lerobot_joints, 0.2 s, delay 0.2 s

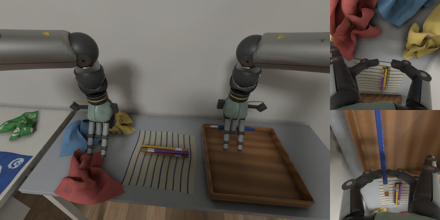R joints 119 28 -122 92 -72 25 -29, 573 -190 97, -2 -1 -100, -100 0 2, 7, tips 0 -15 128, 23 92 138, 0 10 130, -23 92 138. L joints 123 42 -120 108 -76 20 -28, 512 245 107, 0 1 -100, 100 -2 0, 24, tips 0 22 129, 23 -101 131, 0 -20 130, -23 -102 129. Torso joints 616. Base. Camera 140 7 551, 75 7 -66, 9 -100 0
{"right_j1.pos": 119.0, "right_j2.pos": 27.6, "right_j3.pos": -122.2, "right_j4.pos": 92.1, "right_j5.pos": -72.0, "right_j6.pos": 25.3, "right_j7.pos": -29.0, "right_grip.pos": 6, "right_thumb_x.pos": 0.0, "right_thumb_y.pos": -14.7, "right_thumb_z.pos": 128.3, "right_index_x.pos": 23.0, "right_index_y.pos": 92.1, "right_index_z.pos": 137.9, "right_middle_x.pos": 0.0, "right_middle_y.pos": 10.0, "right_middle_z.pos": 130.4, "right_ring_x.pos": -23.0, "right_ring_y.pos": 92.0, "right_ring_z.pos": 138.0, "left_j1.pos": 123.1, "left_j2.pos": 41.7, "left_j3.pos": -120.4, "left_j4.pos": 108.3, "left_j5.pos": -76.0, "left_j6.pos": 20.3, "left_j7.pos": -28.5, "left_grip.pos": 19, "left_thumb_x.pos": 0.0, "left_thumb_y.pos": 22.0, "left_thumb_z.pos": 128.9, "left_index_x.pos": 23.0, "left_index_y.pos": -101.0, "left_index_z.pos": 130.6, "left_middle_x.pos": 0.0, "left_middle_y.pos": -20.0, "left_middle_z.pos": 130.1, "left_ring_x.pos": -23.0, "left_ring_y.pos": -102.4, "left_ring_z.pos": 129.4, "t1.pos": 615.7, "forward.pos": 0.0, "left.pos": 0.0, "turn_left.pos": 0.0}

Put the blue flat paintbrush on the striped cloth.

{"right_j1.pos": 117.3, "right_j2.pos": 19.5, "right_j3.pos": -117.3, "right_j4.pos": 93.7, "right_j5.pos": -71.4, "right_j6.pos": 25.5, "right_j7.pos": -17.8, "right_grip.pos": 0, "right_thumb_x.pos": 0.0, "right_thumb_y.pos": -12.1, "right_thumb_z.pos": 127.3, "right_index_x.pos": 23.0, "right_index_y.pos": 92.8, "right_index_z.pos": 137.5, "right_middle_x.pos": 0.0, "right_middle_y.pos": 5.4, "right_middle_z.pos": 128.3, "right_ring_x.pos": -23.0, "right_ring_y.pos": 91.8, "right_ring_z.pos": 138.2, "left_j1.pos": 123.1, "left_j2.pos": 41.8, "left_j3.pos": -120.4, "left_j4.pos": 108.3, "left_j5.pos": -75.9, "left_j6.pos": 20.2, "left_j7.pos": -28.5, "left_grip.pos": 19, "left_thumb_x.pos": 0.0, "left_thumb_y.pos": 21.9, "left_thumb_z.pos": 128.9, "left_index_x.pos": 23.0, "left_index_y.pos": -103.3, "left_index_z.pos": 128.4, "left_middle_x.pos": 0.0, "left_middle_y.pos": -20.1, "left_middle_z.pos": 130.0, "left_ring_x.pos": -23.0, "left_ring_y.pos": -102.0, "left_ring_z.pos": 129.0, "t1.pos": 616.1, "forward.pos": -0.2, "left.pos": 0.1, "turn_left.pos": 0.0}
